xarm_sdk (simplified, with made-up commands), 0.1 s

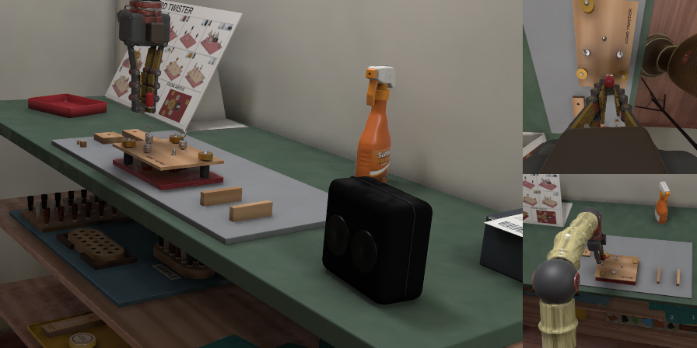R 562 135 145, -1 0 -100, -96 -27 1, 14. Base. Camera 68 -1362 435, 44 86 -26, 89 -44 7
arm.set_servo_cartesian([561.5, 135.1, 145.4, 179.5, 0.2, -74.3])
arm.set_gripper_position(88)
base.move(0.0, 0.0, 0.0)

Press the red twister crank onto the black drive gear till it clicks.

arm.set_servo_cartesian([579.1, 88.9, 143.9, 179.4, -0.4, -72.8])
arm.set_gripper_position(0)
base.move(0.2, 0.0, 0.0)
